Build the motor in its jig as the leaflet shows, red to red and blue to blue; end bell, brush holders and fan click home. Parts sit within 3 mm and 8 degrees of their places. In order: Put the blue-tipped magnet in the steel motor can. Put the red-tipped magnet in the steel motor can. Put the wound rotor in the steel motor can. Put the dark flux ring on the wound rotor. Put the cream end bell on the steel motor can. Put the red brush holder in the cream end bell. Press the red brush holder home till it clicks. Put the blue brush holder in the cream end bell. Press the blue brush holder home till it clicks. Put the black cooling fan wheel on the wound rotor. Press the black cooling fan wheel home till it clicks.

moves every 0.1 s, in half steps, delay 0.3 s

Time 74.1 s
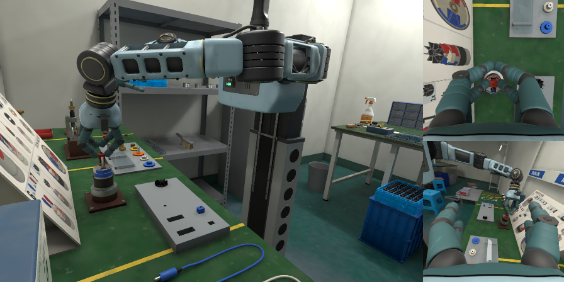C516 R421514470554507416418480446112t519434631i519566631m481566631r481434631e445473558 L432552393477590536584500554000t518508630i519495630m481487631r481514631e521495372

hold
hold
hold
hold
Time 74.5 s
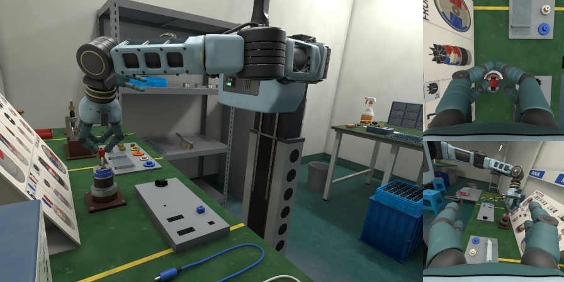C516 R421514470554507416418480446112t519434631i519566631m481566631r481434631e445473558 L432550393477590536584500554000t518508630i519495630m481487631r481514631e521494372

L504502500
L504506500
L504512500
L503516499
L503516499
L503514499
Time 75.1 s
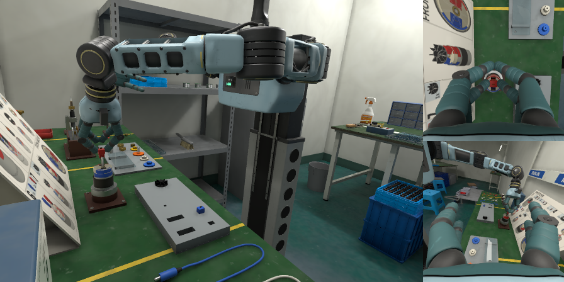C516 R421514470554507416418480446112t519434631i519566631m481566631r481434631e445473558 L432550393477590536584500554000t518508630i519495630m481487631r481514631e521494372

hold
L504506502
hold
hold
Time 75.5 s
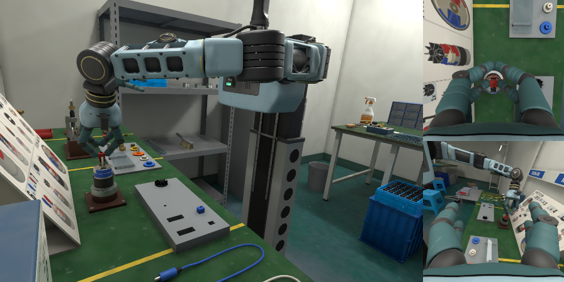C516 R421514470554507416418480446112t519434631i519566631m481566631r481434631e445473558 L432553393477590536584499554000t518508630i519495630m481487631r481514631e521496372

L503502499
hold
hold
hold
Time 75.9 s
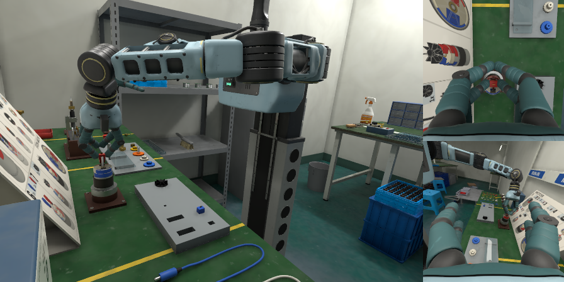C516 R421514470554507416418480446112t519434631i519566631m481566631r481434631e445473558 L432553393477590536584500554000t518508630i519495630m481487631r481514631e521496372

L503498499
L503496499
L503490499
L503482499
L504478500
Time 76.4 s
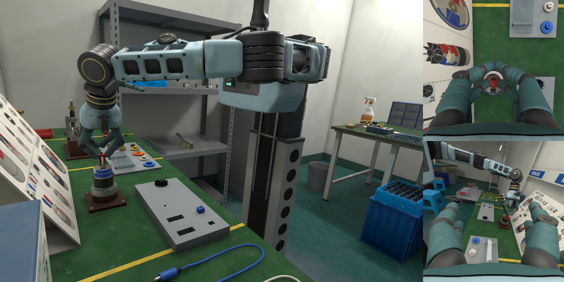C516 R421514470554507416418480446112t519434631i519566631m481566631r481434631e445473558 L432553393477590536584500554000t518508630i519495630m481487631r481514631e521496372

L504478500
hold
hold
hold
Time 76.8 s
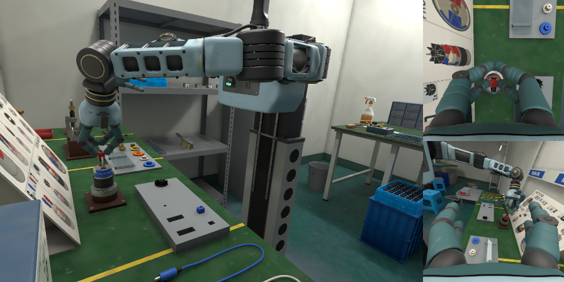C516 R421514470554507416418480446112t519434631i519566631m481566631r481434631e445473558 L432551393477590536584500554000t518508630i519495630m481487631r481514631e521494372

hold
L503502499
L503506499
L503510499
L504514500
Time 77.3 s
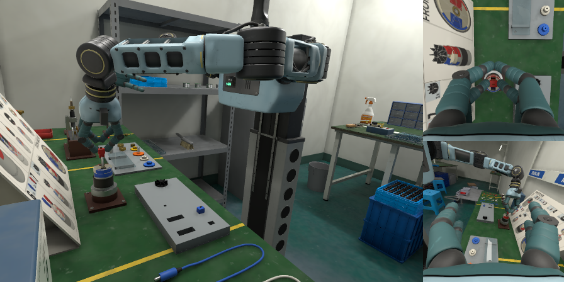C516 R421514470554507416418480446112t519434631i519566631m481566631r481434631e445473558 L432549393477590536584500554000t518508630i519495630m481487631r481514631e521494372

L504514500
L504514500
L503510499
L503508499
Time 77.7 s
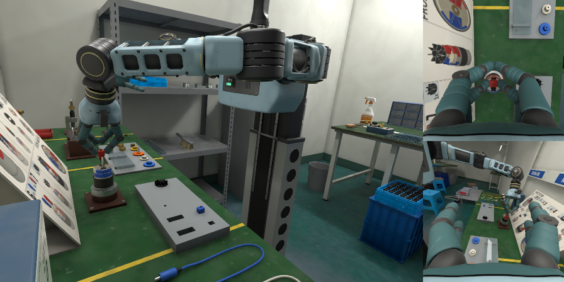C516 R421514470554507416418480446112t519434631i519566631m481566631r481434631e445473558 L432551393477590536584500554000t518508630i519495630m481487631r481514631e521495372

hold
hold
hold
hold
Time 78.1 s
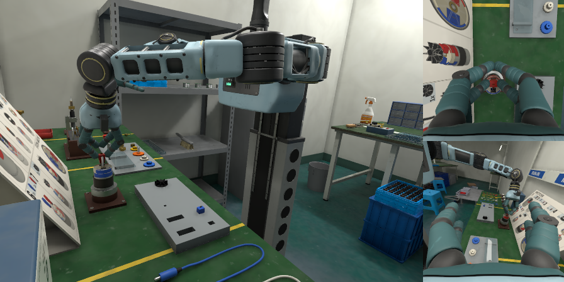C516 R421514470554507416418480446112t519434631i519566631m481566631r481434631e445473558 L432553393477590536584499554000t518508630i519495630m481487631r481514631e521496372

L503502499
L503504499
L503508499
L504508500
L504508500
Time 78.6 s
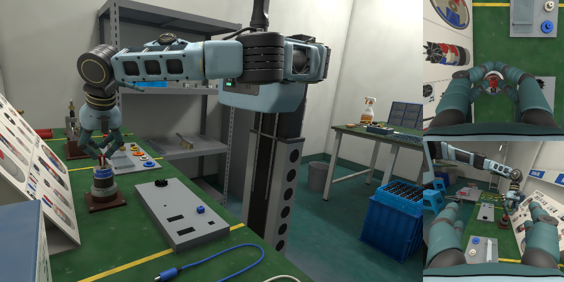C516 R421514470554507416418480446112t519434631i519566631m481566631r481434631e445473558 L432554393477590536584500554000t518508630i519495630m481487631r481514631e521496372

L504506500
hold
hold
hold
